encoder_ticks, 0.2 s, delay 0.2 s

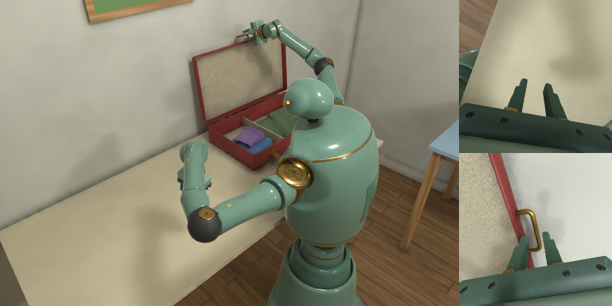R joints 136 67 -93 75 -137 68 -78, 643 -575 504, 89 -33 -32, 30 -10 95, 27. L joints 118 71 -95 128 132 -112 2, 415 305 190, 10 1 -99, 99 -2 10, 30. Torso joints 256. Base. Camera -173 1039 1037, 42 -71 -57, -87 -48 -4
3594,2811,992,2905,491,2819,1155,27,3387,2861,966,3506,3551,769,2074,30,256,0,0,2048

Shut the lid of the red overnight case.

3582,2793,995,2871,502,2800,1149,27,3387,2861,966,3505,3551,769,2074,30,255,0,0,2048
